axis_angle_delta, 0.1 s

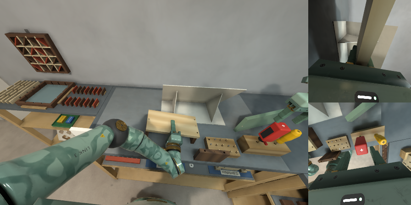R 426 -496 267, 1 1 -100, 0 -100 -1, 60. L 478 -64 108, 100 0 0, 0 -15 99, 18. Base. Head 5 46. Camera 130 6 626, 70 6 -72, 8 -100 0

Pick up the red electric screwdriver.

right position: -0.6 -0.4 -1.9; rotation: 0.08 -0.70 -0.71 0.7
left position: 0.0 0.0 0.0; rotation: 0.93 -0.34 -0.15 0.5; gripper: 0.0
base: 0.0 0.0 0.0
